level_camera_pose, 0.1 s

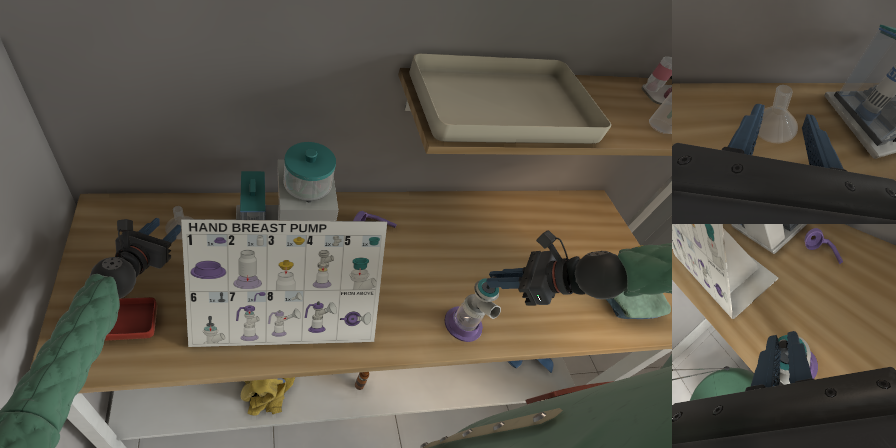R 445 807 548, -63 70 35, 49 1 87, 11. L -301 938 722, 26 29 92, 96 0 -28, 46. Base. Camera 1014, 10 77 63, 99 -12 0
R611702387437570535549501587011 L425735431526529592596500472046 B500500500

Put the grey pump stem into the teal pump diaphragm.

R612705387438570535549501587000 L425735430526529592596500472046
